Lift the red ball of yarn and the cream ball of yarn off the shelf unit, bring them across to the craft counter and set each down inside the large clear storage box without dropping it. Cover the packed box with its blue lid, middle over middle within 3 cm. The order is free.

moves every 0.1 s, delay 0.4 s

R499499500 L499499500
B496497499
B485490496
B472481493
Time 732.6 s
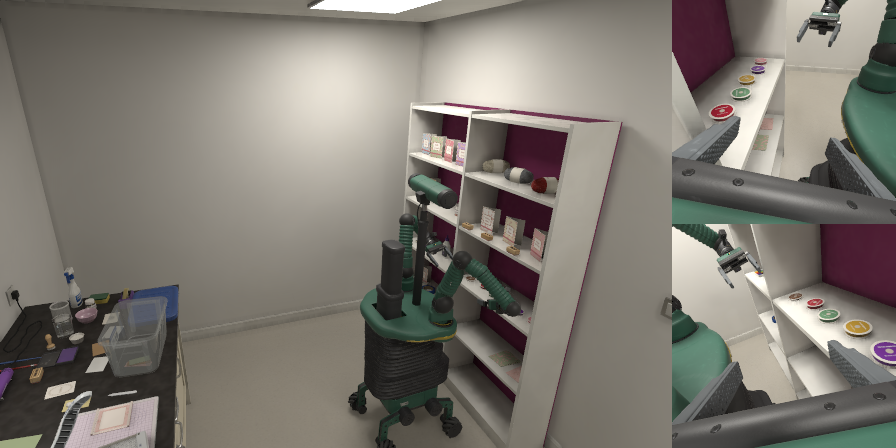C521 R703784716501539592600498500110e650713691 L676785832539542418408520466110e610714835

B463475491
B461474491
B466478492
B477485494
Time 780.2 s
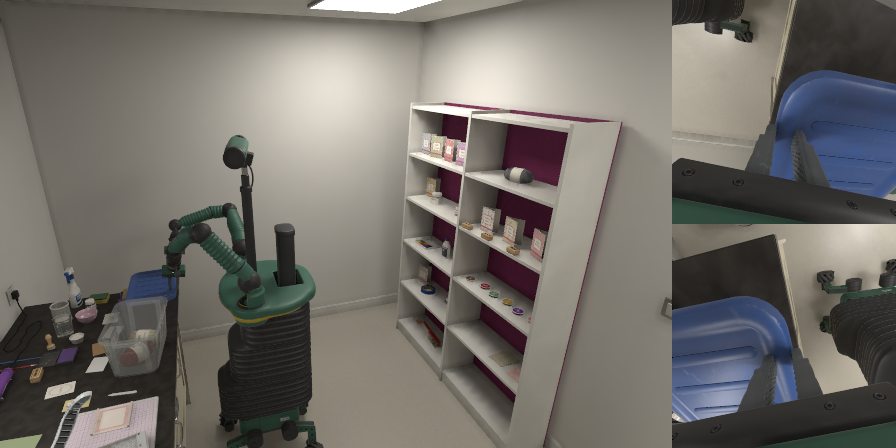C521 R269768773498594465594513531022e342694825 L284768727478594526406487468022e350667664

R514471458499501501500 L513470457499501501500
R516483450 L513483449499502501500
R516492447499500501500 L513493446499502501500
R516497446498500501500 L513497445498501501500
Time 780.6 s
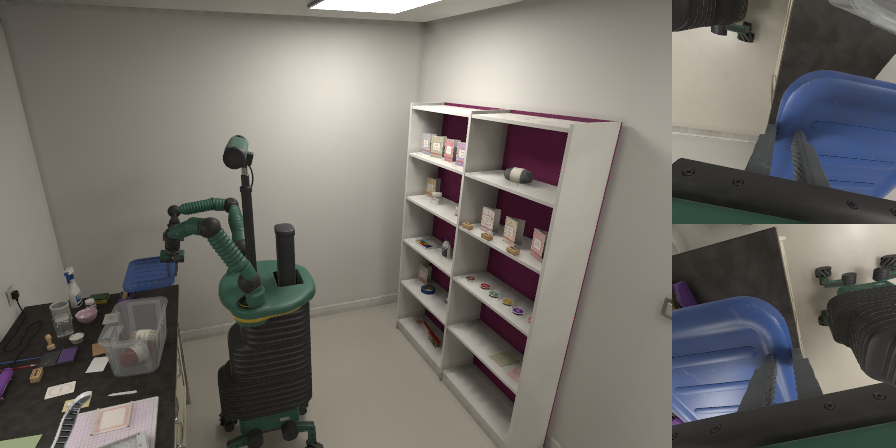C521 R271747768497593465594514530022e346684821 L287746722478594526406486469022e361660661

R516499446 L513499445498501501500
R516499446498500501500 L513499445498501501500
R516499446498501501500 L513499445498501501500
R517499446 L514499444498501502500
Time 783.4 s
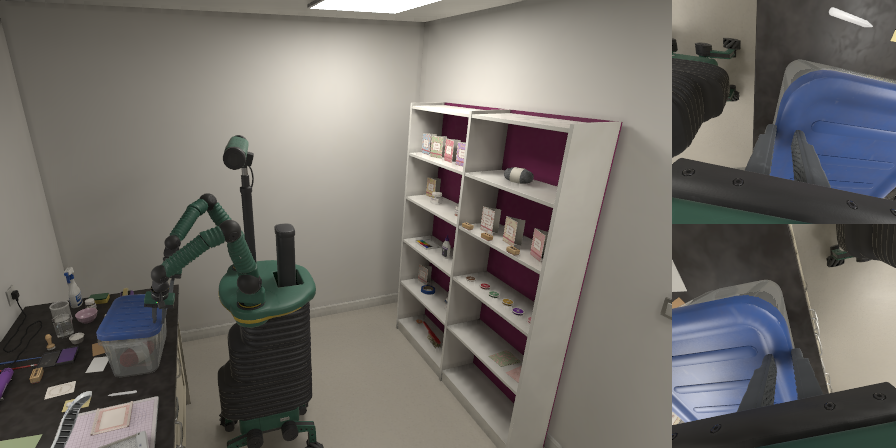C521 R296754670490591460596520521022e330662766 L307752623475594523404480478022e387655642

R500501499502500498500 L499505499502500498500
R500502500503500498500 L500506499503500498500
R500503500503499498500 L500506500503500498500
R500503501502499498500 L501506501503500498500
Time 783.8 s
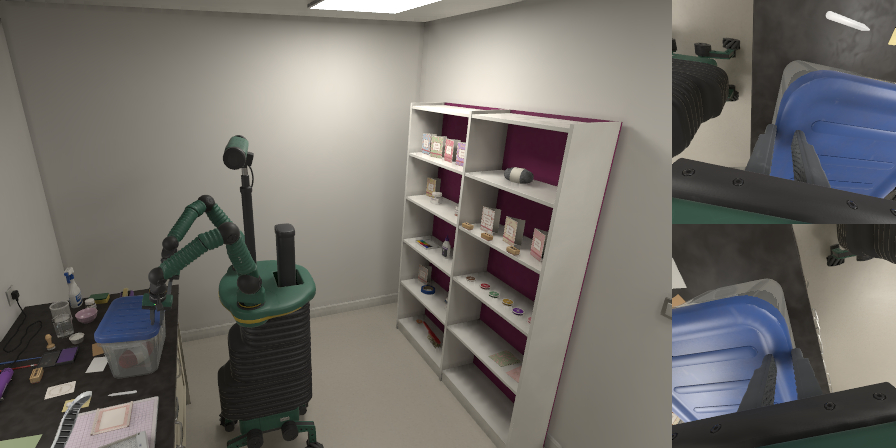C521 R295755668491591460596519522022e328663763 L306753621476594524404481478022e386656639

R501501502501499499500
hold
hold
L501498501
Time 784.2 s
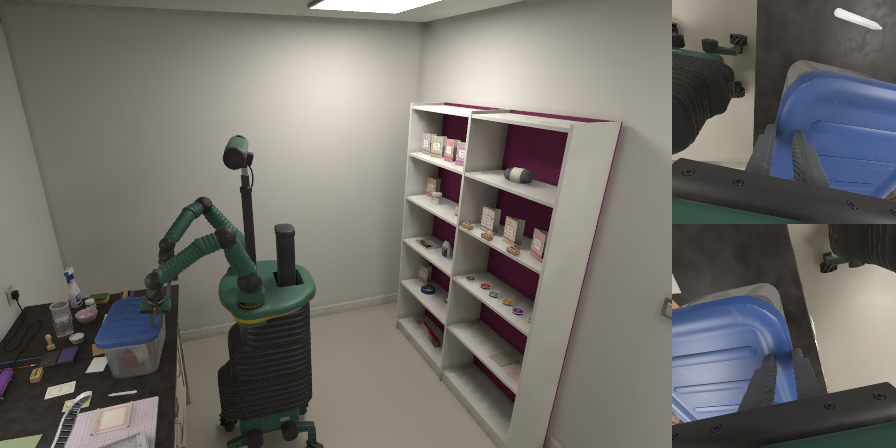C521 R295756668495593465596514522022e325665761 L306756620479594528404486477022e384659633

hold
hold
hold
hold
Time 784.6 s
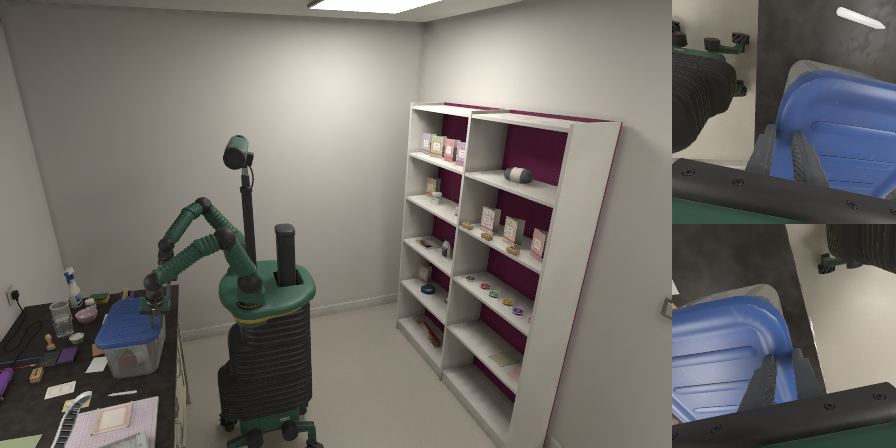C521 R295756668495594465597513522022e324666760 L306756620480593529404486477022e384660632

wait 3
R501499502500499501522 L501497501500500500522
L501498501
hold
R500498501500500500500 L501499502
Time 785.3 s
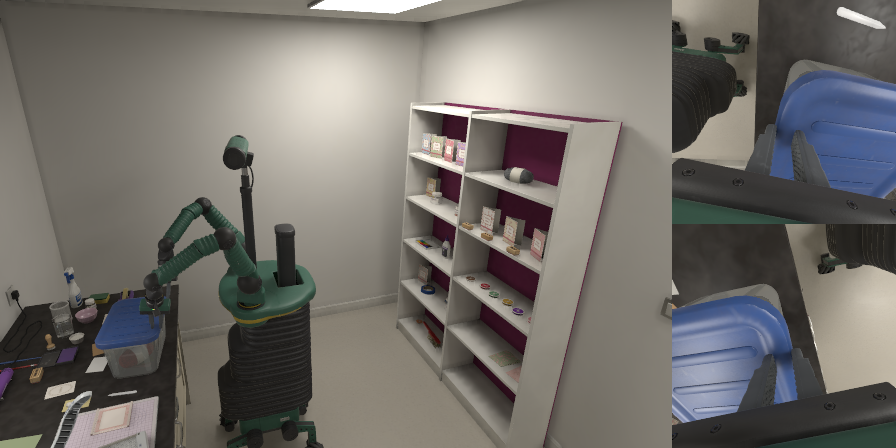C521 R295756668495594465597513522022e324666761 L306756620480593529404486477022e384660632

hold
R501493503 L502494500
R502484507 L503486497
R501471512 L505474493
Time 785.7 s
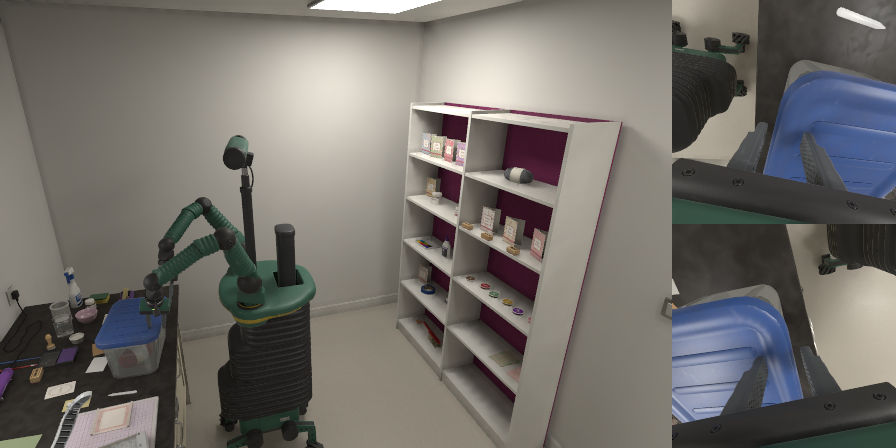C521 R295757668495594465596514523044e325666761 L306756620480593529404486477044e384660632

R500461517 L508462489
R499456519 L508456486
R497456519 L507455484
R497463517 L505462486
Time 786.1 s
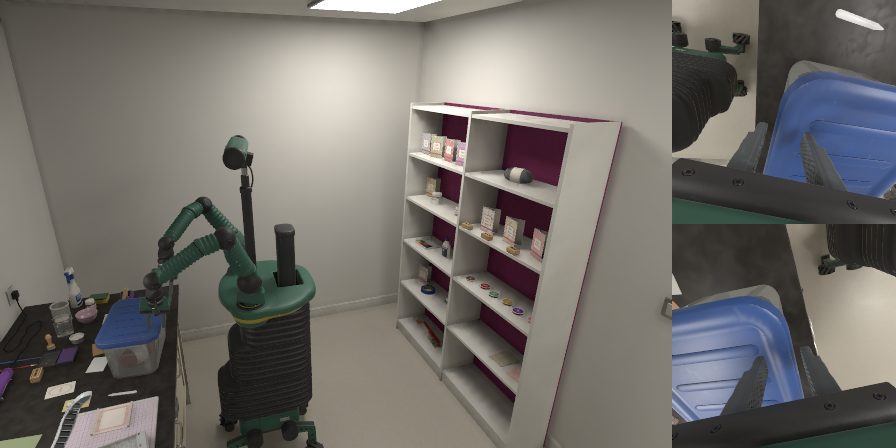C521 R295754669495594465596513523044e326665762 L306754619480593529404486477044e384659633

R498472512 L503473490
R498483507 L502485494
L501493498
R501498502
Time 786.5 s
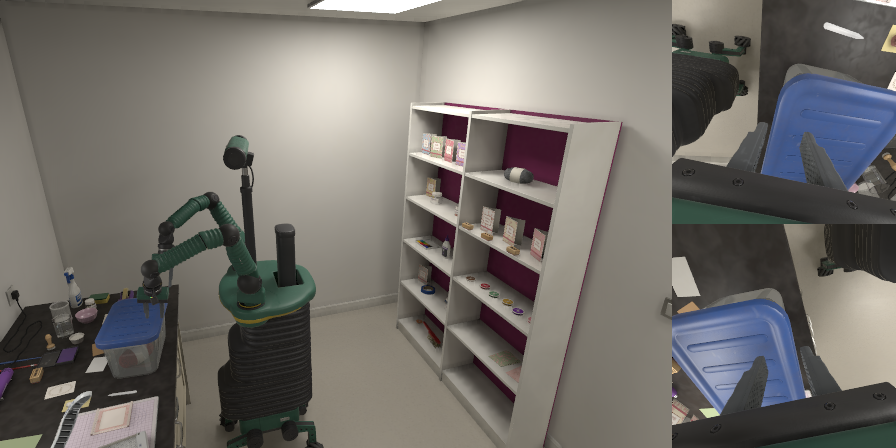C521 R294735677495594465596514523044e335660769 L309735612480594529404486477044e387657636

R501499502
hold
hold
R501499502 L501499502
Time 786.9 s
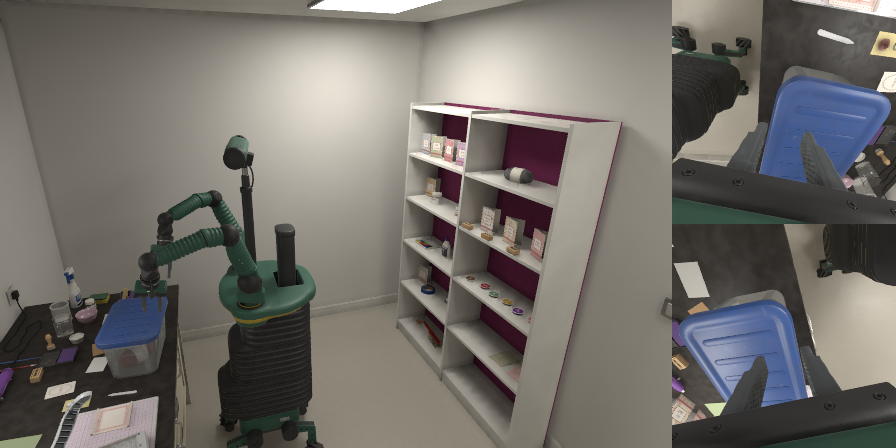C521 R293729679495594465596513523044e336659770 L310730610480593529404486477044e387658636

R501499503 L500499503
R501499504 L500498503
hold
L501498502
hold
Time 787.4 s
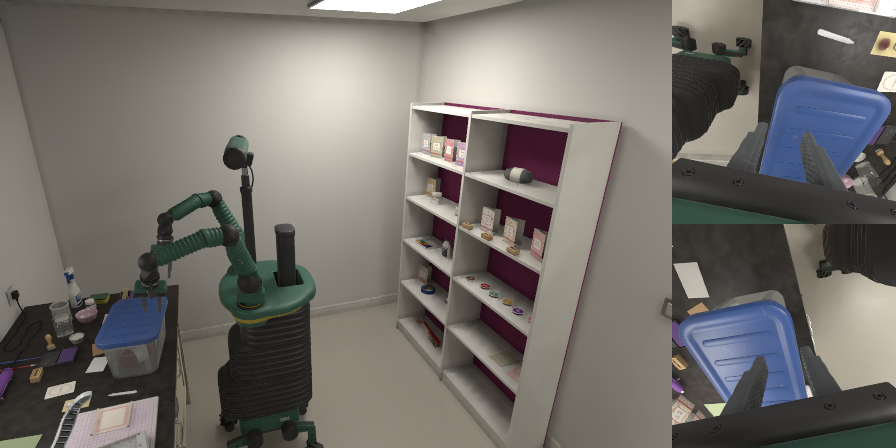C521 R294729679495594465596513523044e336659770 L309730610480593529404486477044e387658636

hold
hold
hold
hold
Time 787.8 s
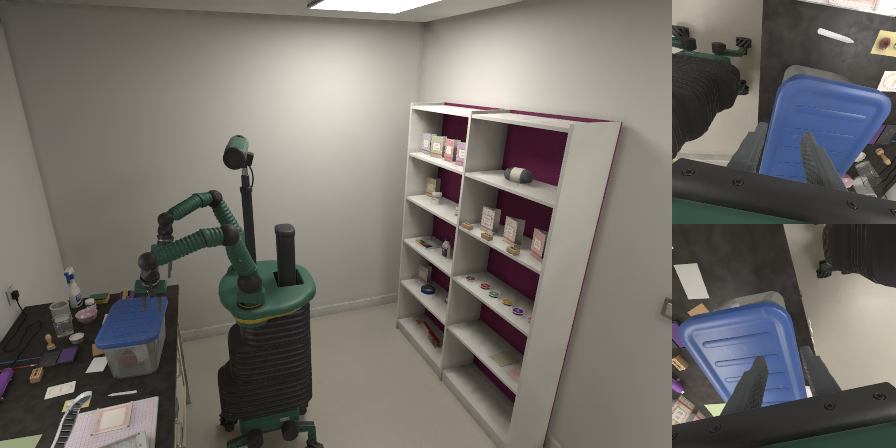C521 R294729680495594465596513523044e337659771 L309730610480593529404486477044e387657636

hold
hold
hold
hold
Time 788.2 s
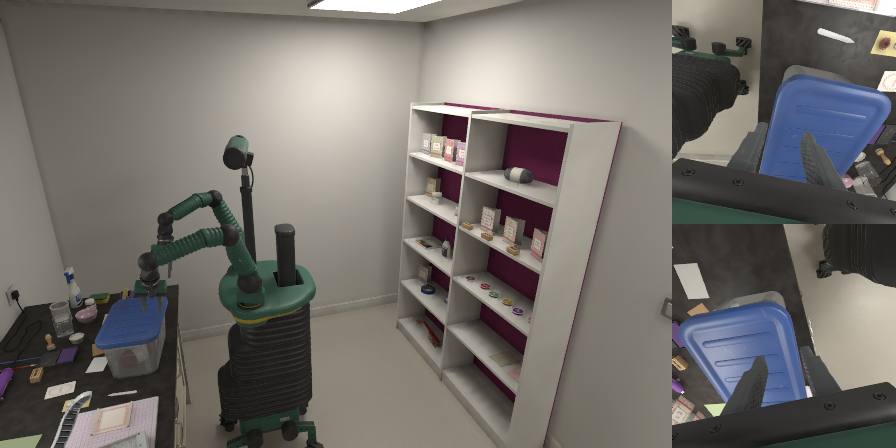C521 R294729680495594465596513523044e337659771 L309730610480593529404486477044e387657636

hold
hold
hold
hold
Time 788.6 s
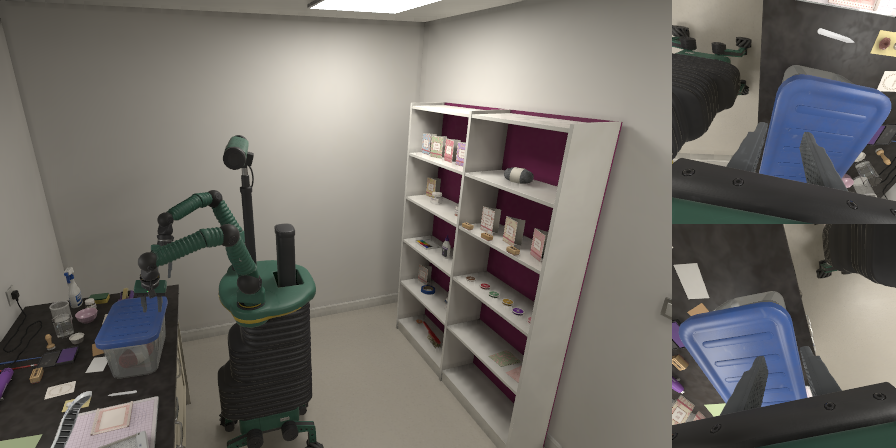C521 R294729680495594465596513523044e337659771 L309730610480593529404486477044e387657636

done
